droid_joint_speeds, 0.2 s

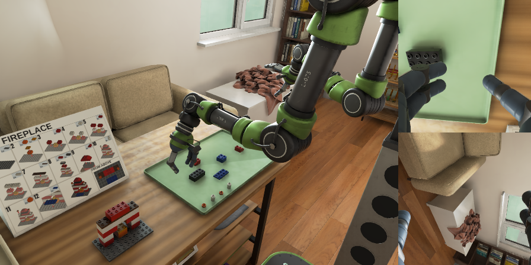R joints 25 -5 115 0 -89 -13, 538 -410 269, 83 -23 -50, 51 -4 86, 126, tips 0 -75 146, 12 74 147, -12 74 147. L joints -4 2 89 -35 -90 -90, 485 244 105, 1 -9 -100, 7 99 -9, 42, tips 0 30 145, 12 -29 146, -12 -29 147. Torso joints 747. Base. Camera -146 858 751, 58 -64 -50, -72 -69 4

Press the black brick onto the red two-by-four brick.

[0.00, 0.00, 0.00, 0.00, 0.00, 0.00, 0.00, 0.000, 0.000, 0.000, 0.000, 0.000, 0.000, 0.000, 0.000, 0.000, -0.23, -0.13, 0.09, 0.13, 0.78, -1.21, 0.67, 0.000, 0.000, 0.000, 0.000, 0.000, 0.000, 0.000, 0.000, 0.000, 0.000, 0.000, 0.000, 0.00]
